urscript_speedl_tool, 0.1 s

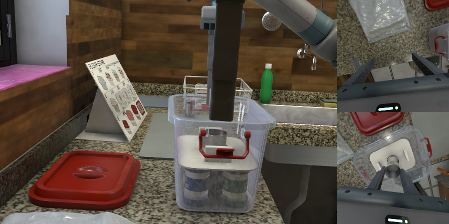R 121 120 840, 0 100 0, 54 0 84, 49. L 69 82 443, 0 100 0, 14 0 99, 128. Base. Camera 392, 1 23 97, 100 -4 0

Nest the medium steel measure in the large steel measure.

speedl(in_tool([0.008, -0.008, 0.151, 0.00, 0.00, 0.00]), a=5) # right
rq_move(176) # right
speedl(in_tool([0.000, 0.000, 0.000, 0.00, 0.00, 0.00]), a=5) # left
rq_move(0) # left
set_base([0.000, 0.000, 0.00])
